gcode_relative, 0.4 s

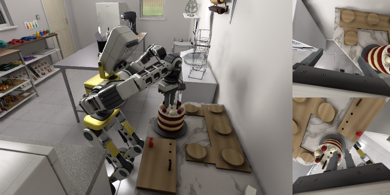R 444 -103 242, 0 0 -100, -50 -86 0, 22. L 374 261 198, 50 4 -87, 9 -100 0, 110. Base. Camera 602 -732 676, -35 77 -53, 91 41 0

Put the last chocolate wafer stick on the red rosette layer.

T1 G91 G1 X28.3 Y-70.5 Z-42.8
